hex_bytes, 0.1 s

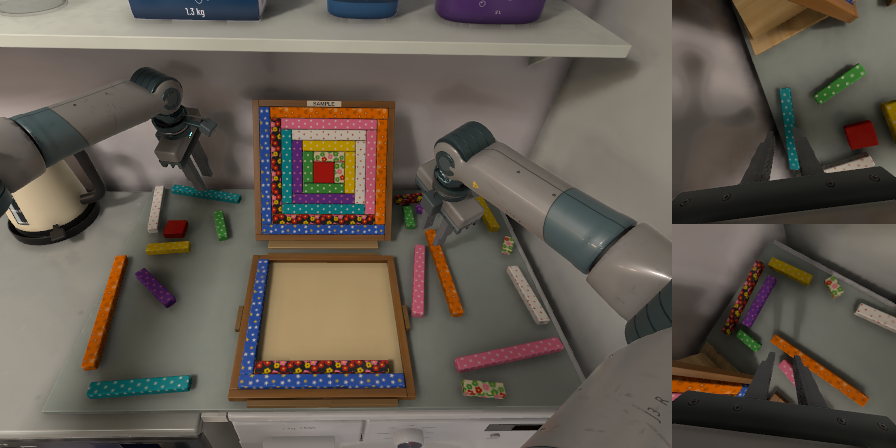R 214 565 566, 6 95 30, 48 24 -85, 33. L -301 576 740, 6 96 26, -17 27 -95, 33. Base. Camera 1492, 2 70 72, 100 -2 0

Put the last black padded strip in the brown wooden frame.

85871386580F8178B0BEA800800800800800800BEA800800800
